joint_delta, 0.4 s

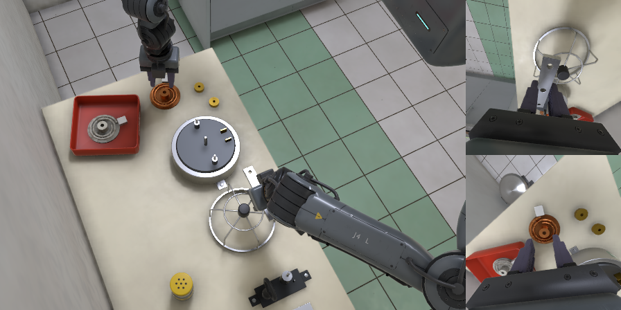R joints 61 44 -95 80 -60 -17 58, 471 -298 81, 3 0 -100, -90 43 -2, 38. L joints 55 44 -87 106 -57 -18 51, 380 114 143, 0 -34 -94, 100 2 0, 24. Torso joints 771. Base. Camera 642 432 1219, -20 -37 -91, -91 41 4

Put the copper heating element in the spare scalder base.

R488474484451516518430500 L500500500500500500500476 B500500500
